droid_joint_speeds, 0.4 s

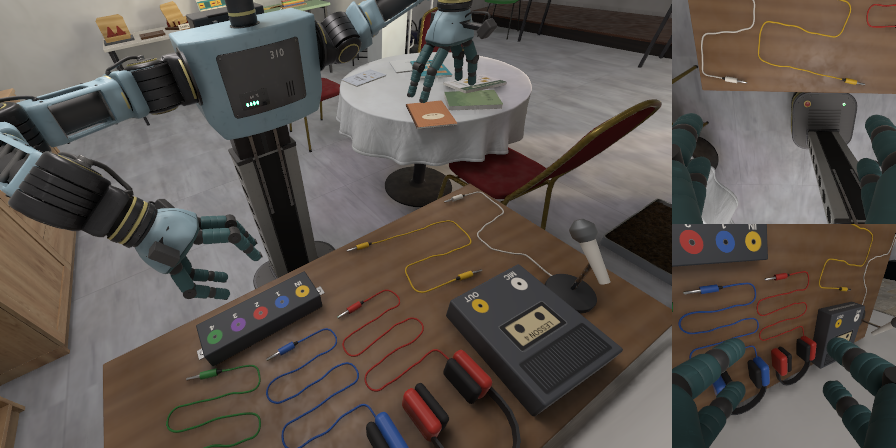R joints 100 67 -96 94 -58 67 114, 530 -241 298, 19 57 -80, -1 81 58, 58, tips 19 -35 132, 19 39 132, -19 39 132, -19 -39 132. L joints 146 62 -122 109 119 -100 133, 406 281 399, 0 0 -100, 0 -100 0, 112, tips 19 66 131, 19 -66 131, -19 -66 131, -19 66 131. Torso joints 731. Base. Camera 883 -234 661, -65 32 -69, 51 86 -9

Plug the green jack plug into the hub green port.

[-0.52, 0.34, 0.07, 0.16, 0.54, -1.24, -0.48, 0.71, 0.000, 0.021, 0.000, 0.000, -0.018, 0.000, 0.000, -0.018, 0.000, 0.000, 0.018, 0.000, 0.00, 0.00, 0.00, 0.00, 0.00, 0.00, 0.00, 0.00, 0.000, 0.000, 0.000, 0.000, 0.000, 0.000, 0.000, 0.000, 0.000, 0.000, 0.000, 0.000, 0.000, 0.000, 0.000, 0.000]
